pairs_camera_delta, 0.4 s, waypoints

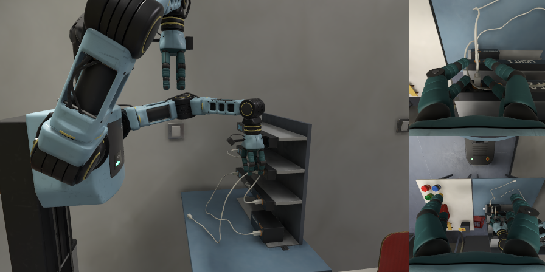R -82 -135 669, 0 98 18, -14 -18 97, 112, tips 19 -66 131, 19 66 131, -19 66 131, -19 -66 131. L 173 122 899, 5 98 19, -15 -18 97, 25, tips 19 20 131, 19 -20 131, -19 -21 131, -19 20 131. Base. Camera 564, 0 -98 -18

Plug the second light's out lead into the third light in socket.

R: position x=+0 y=+0 z=+0 rotation rx=-0.1 ry=+0.0 rz=-0.1 | L: position x=-37 y=-23 z=-6 rotation rx=+0.0 ry=-1.7 rz=-1.8 grip=-1 thumb thumb_x=+0 thumb_y=+0 thumb_z=+0 index index_x=+0 index_y=+0 index_z=+0 middle middle_x=+0 middle_y=+0 middle_z=+0 ring ring_x=+0 ring_y=+0 ring_z=+0 | base forward=+0 left=+0 turn_left=+0.0
